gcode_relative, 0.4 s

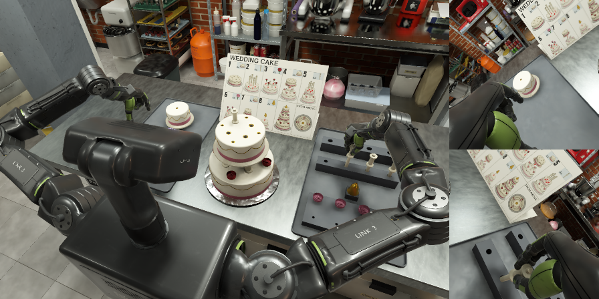R 621 -344 130, 1 -1 -100, 86 51 0, 7, tips 16 33 124, 24 53 125, 6 57 125, -10 40 63, -21 39 56. L 439 353 245, -1 0 -100, -100 0 1, 57, tips 15 2 124, 15 -96 126, 6 -44 74, -10 -40 66, -22 -39 59. Base. Camera -148 -251 826, 64 32 -70, 38 -92 -7

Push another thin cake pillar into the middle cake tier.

T1 G91 G1 X-5.5 Y10.5 Z75.1 A0.0 B-0.1 C1.2 S0.0
T1 M100 (middle) 0.3 -1.2 -0.2
T1 M100 (ring) 0.1 0.0 -2.7
T1 M100 (little) -0.1 0.6 -2.8
